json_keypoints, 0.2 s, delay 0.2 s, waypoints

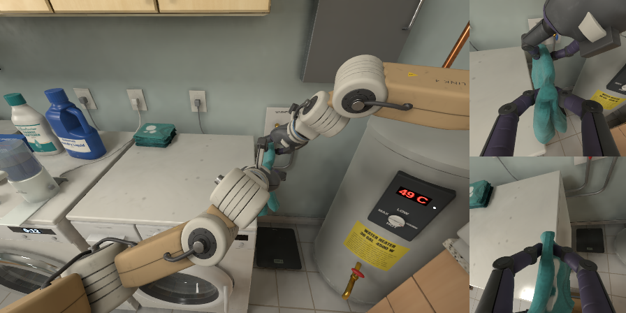R 583 -136 175, 62 23 -75, -6 -94 -34, 3, tips 0 -12 145, 0 8 145. L 491 -108 173, 81 -37 -47, -38 -92 7, 3, tips 0 12 145, 0 -8 144. Base. Head -3 36. Camera 113 -6 493, 81 -4 -58, -5 -100 0
{"right": {"points": [508.0, -163.5, 264.5, 583.3, -124.9, 178.7, 582.1, -146.6, 170.9], "thumb": [0.0, -11.5, 144.7], "index": [0.0, 8.2, 144.6]}, "left": {"points": [394.4, -64.6, 228.9, 486.7, -118.8, 173.6, 495.3, -98.0, 172.1], "thumb": [0.0, 11.6, 144.7], "index": [0.0, -7.6, 144.4]}, "base": [0.0, 0.0, 0.000], "head": [-0.050, 0.621]}

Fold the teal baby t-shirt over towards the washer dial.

{"right": {"points": [508.2, -164.8, 264.5, 583.2, -127.1, 178.2, 582.2, -145.9, 171.5], "thumb": [0.0, 4.7, 136.7], "index": [0.0, -14.3, 132.8]}, "left": {"points": [393.8, -65.8, 228.8, 487.0, -118.4, 173.5, 494.5, -99.9, 172.2], "thumb": [0.0, -3.9, 136.5], "index": [0.0, 15.1, 132.2]}, "base": [0.3, 0.2, 0.000]}
